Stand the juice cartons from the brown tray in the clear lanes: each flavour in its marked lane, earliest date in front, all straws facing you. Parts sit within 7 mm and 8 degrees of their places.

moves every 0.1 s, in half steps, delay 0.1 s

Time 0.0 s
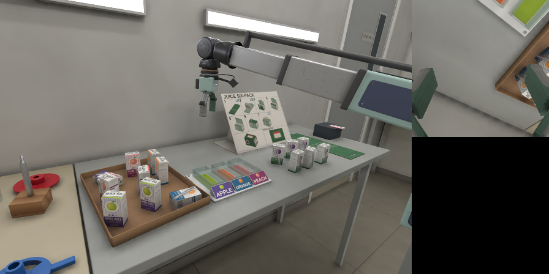C518 R499541446500600500466500406096e519489431

hold
R493494495502498502500
R484484488505494507500
R466466473512488514500
R445446458520480523500
R427428444527472530500
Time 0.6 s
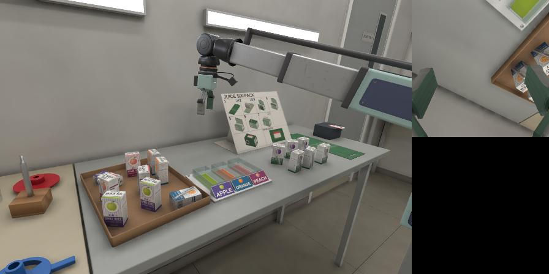C518 R494536442492600506472504404096e518485424

R418418435529466532500
R415414432529462532500
R415412432527460530500
R413412430522456527500
R413412430520452523500
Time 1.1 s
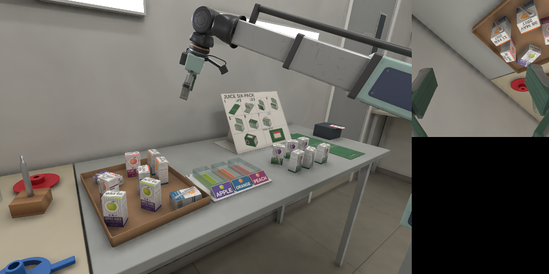C518 R478519429469593520494519402096e516476408

R413412428513448518500
R415414428504446512500
R417414427493444505500
R417416427484446500500
R416414425478448499500
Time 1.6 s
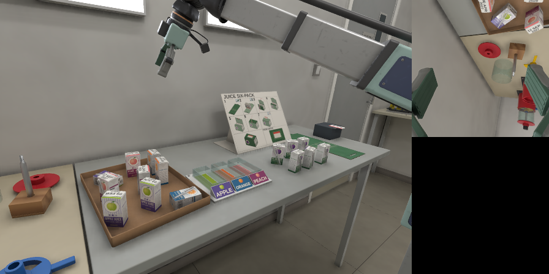C518 R458499412454589505533523408096e505458399

R416414425473450496500
R423420430471456496500
R433428441471462494500
R451446453475472496500
R465462467481480497500
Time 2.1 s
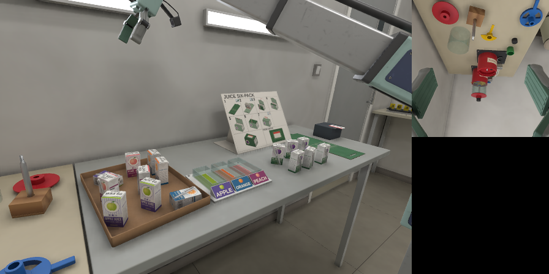C518 R442482398460588474561504421096e485443404

R479478481488488500500
R491490491
hold
hold
B499500500
R500500500 B490500500
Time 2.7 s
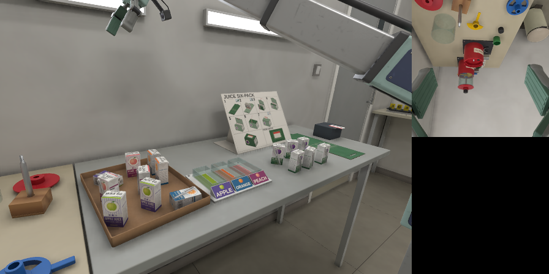C518 R439480395462586467565500424096e482441405

B476500500
B461499499
B449499499
B443500499
B443500500
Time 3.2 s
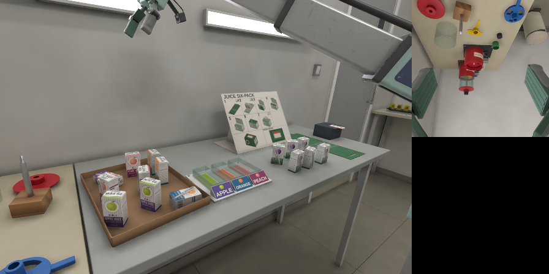C518 R454480406462586467565500424096e500441417

B448499500
B458499500
B472500499
B488500499
hold
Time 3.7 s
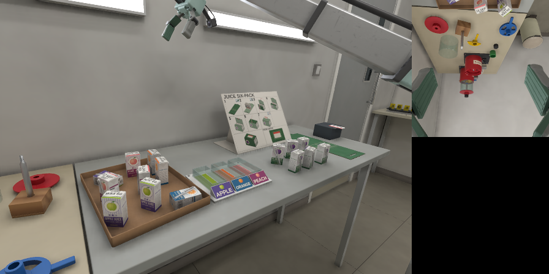C518 R474479418461586467565500424096e516441428

hold
hold
hold
hold
hold
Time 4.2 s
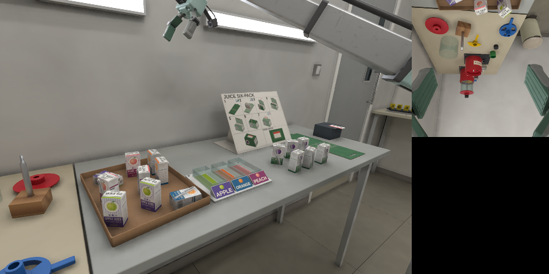C518 R473480418461586468565500424096e516441427

hold
R493514495504500501472
R484530488511500504500
R468560475519502507500
R454584464528502510500
R443604458534502511500
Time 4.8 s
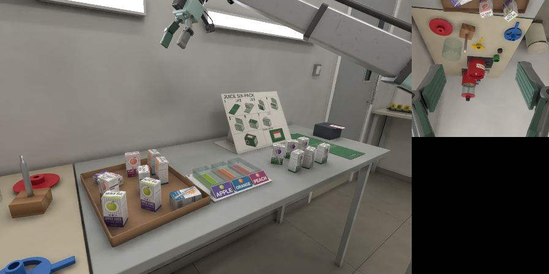C518 R469488415458588476564509424068e514448420

R439614455538500510500
R436616453540500510500
R438616453540498508500
R438616453539492502500
R438616453534488495500
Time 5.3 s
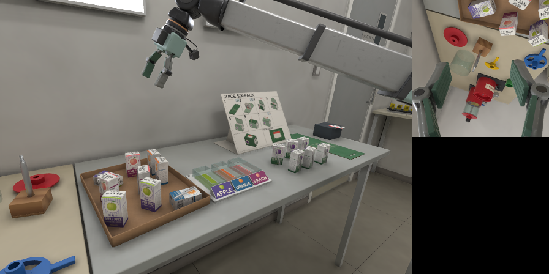C518 R455513405453588501564534431068e505470399

R438618451522484485500
R440618448507482477500
R442620448492480471500
R444620448481482470500
R446620450475484471500
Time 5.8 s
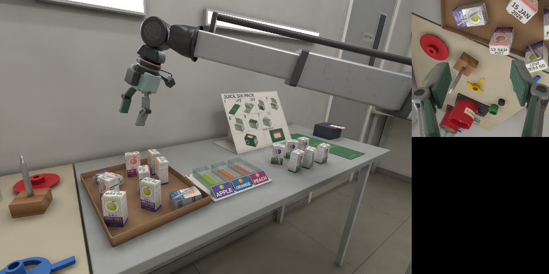C518 R442539394467595499577526442068e485490390

R448618451474486474500
R455608456474486478500
R464592463479488481500
R478568475484492486500
R487546484488496490500
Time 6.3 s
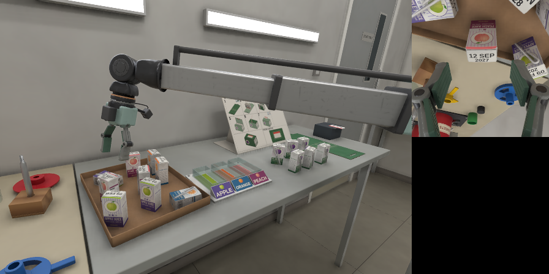C518 R433561385484597481585504447068e466508392

R495524493
R497510496
hold
hold
hold
R498510498
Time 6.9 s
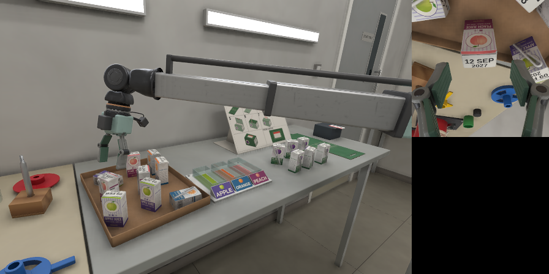C518 R432564384487597478585500448068e464511392

R495524495
R492546489
R490562485
R490566485
R490558487
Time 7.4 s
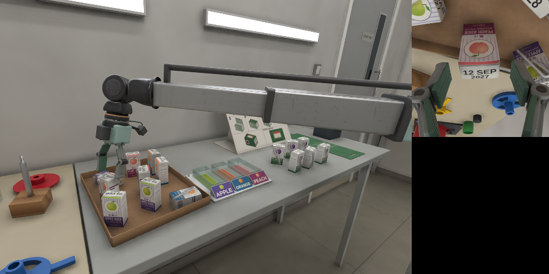C518 R431573382487597478585500448068e463519390

R495542491
R497528494
hold
hold
hold
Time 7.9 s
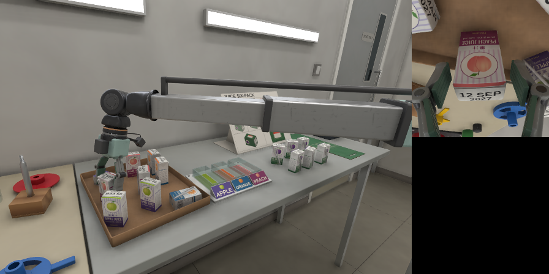C518 R430579380487597478585500448068e462525389

R500500500500500500476
hold
hold
hold
R500502500500500500497
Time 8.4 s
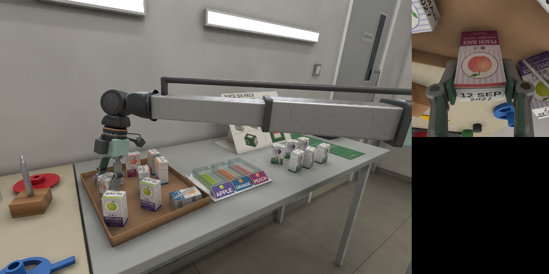C518 R430579380487597478585500448046e462525389

hold
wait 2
R500486500500498502500
R500466500503498504500
R509432505510492515500
R520404513520488525500
